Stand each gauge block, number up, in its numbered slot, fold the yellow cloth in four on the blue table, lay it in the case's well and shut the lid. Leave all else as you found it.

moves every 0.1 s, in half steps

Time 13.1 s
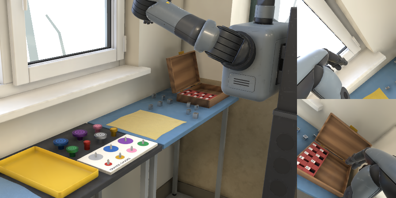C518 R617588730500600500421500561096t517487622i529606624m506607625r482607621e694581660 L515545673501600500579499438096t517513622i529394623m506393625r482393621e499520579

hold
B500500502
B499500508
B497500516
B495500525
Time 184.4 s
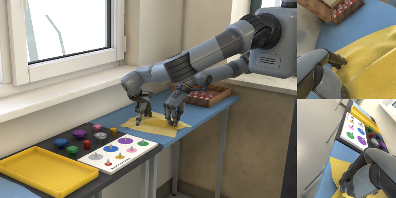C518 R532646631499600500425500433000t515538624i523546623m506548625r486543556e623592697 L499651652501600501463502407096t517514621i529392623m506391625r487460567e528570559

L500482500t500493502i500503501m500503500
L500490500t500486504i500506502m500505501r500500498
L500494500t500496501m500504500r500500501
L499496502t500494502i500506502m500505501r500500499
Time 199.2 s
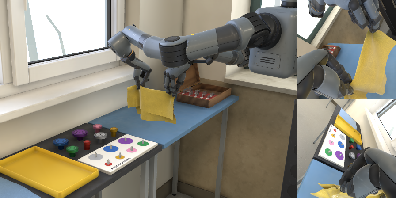C518 R528611627488599508422496438000t515539624i523546624m506548625r486543556e616584697 L496612648498599514409504459000t514464625i523453624m506455623r486457556e522557563

hold
hold
hold
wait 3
R493496503 L496500502502504508500
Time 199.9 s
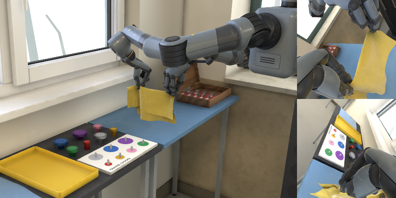C518 R528611627488599508422496438000t515539624i523546624m506548625r486543556e616584697 L496612648497599514409503459000t514464625i523453624m506455623r486457556e522557563

R487490505 L491500503502508518500
R480486508 L487500505501512527500
R476484510 L484500509502514533500
R476482510 L484502509503514534500e500484490
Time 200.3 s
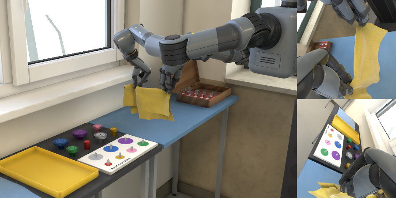C518 R523608628489599508422496438000t515539624i523546624m506548625r486543556e613582697 L492612649478596516407484467000t514464624i523453624m506454624r486457556e522556562

R476484510 L483502507503514534500
R480486508 L485500507502512528500
R487490505 L489500505502508521500
L494500501501504513500
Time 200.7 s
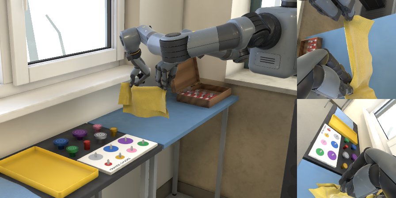C518 R519605630489599508422496438000t515539624i523546624m506548625r486543556e611579696 L488612651462590520409467474000t514463624i523453624m506454624r486457556e522554560

hold
R500500500
hold
hold
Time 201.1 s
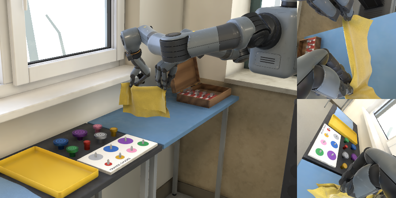C518 R519605630488599508422496438000t515539624i523546624m506548625r486543556e611579696 L488612651461590520409466474000t514463624i523453624m506454624r486457556e523554560

hold
hold
hold
hold
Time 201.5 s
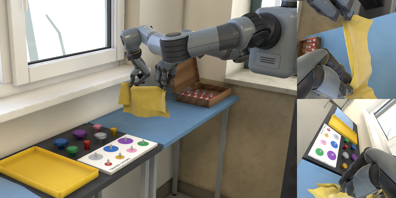C518 R519605630488599508422496438000t515539624i523546624m506548625r486543556e611579696 L488612651461590520409466474000t514463624i523453624m506454624r486457556e523554559

hold
hold
hold
hold
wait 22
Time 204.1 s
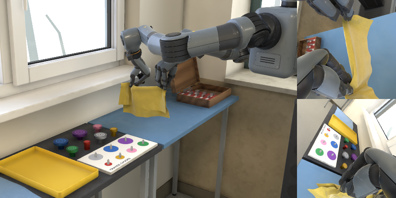C518 R519605630488599508422496438000t515539624i523546624m506548625r486543556e611579696 L488612651461590520409466474000t514463624i523453624m506454624r486457556e523554560

R504516508499500502500 L506514509500502500500
R510532517 L515528517500504500500
R519540525499500502500 L523532526500504500500
R526540530496500502500 L529530532500504500500
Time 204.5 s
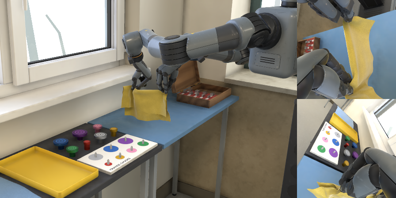C518 R521611633487599507422495438000t515539624i523546624m506548625r486543556e615582699 L491617654462590521409467476000t514463624i523453624m506454624r486457556e522557562

R531538533493500503500 L532528534500506500500
R534536535493500503500 L535526534
R535536537493500503500 L537526535500504500500
R535534537493500503500 L537524538502506501500
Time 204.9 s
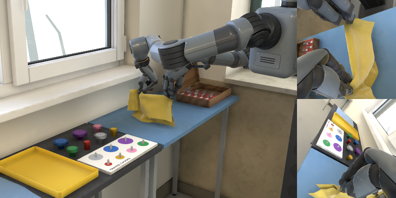C518 R527619640485599503422490438000t515538624i523546624m506548625r486543556e626588705 L497622661462590522408467479000t514463624i523453624m506454624r486457556e522561567

R537534538492500502500 L537524538502506501500
R536534539490500500500 L537524535500506500500
R534532538490500500500 L537526535500508500500
R534532538490500500500 L535526537500508500500
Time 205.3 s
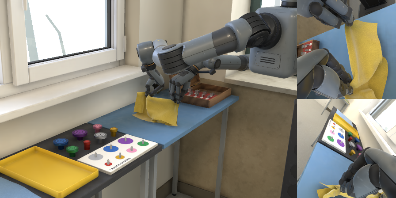C518 R536627649484599495422485439000t515538624i523546623m506548625r486543556e639592710 L506629670463590524407466484000t514463624i523453624m506454624r486457556e523566573

R536536539488498499500 L535528537500506500500
R536538539488498499500 L535530537502506501500
R534540538487498501500 L537534535502508501500
R534540538486498503500 L532534534500508500500
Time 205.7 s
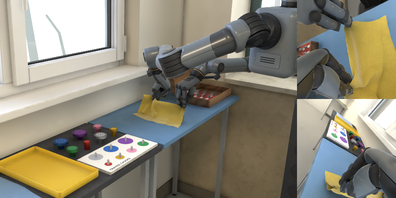C518 R544635657484598486423479440000t515538624i523546623m506548625r486543556e651592715 L514636678465590526406466489000t514463624i523453624m506454624r486457556e524571581

R533542540483500503500 L531536533500506500500
R532542539483498503500 L531536533500506500500
R531538536486498503500 L531532533500506500500
R529536535488500504500 L529528532
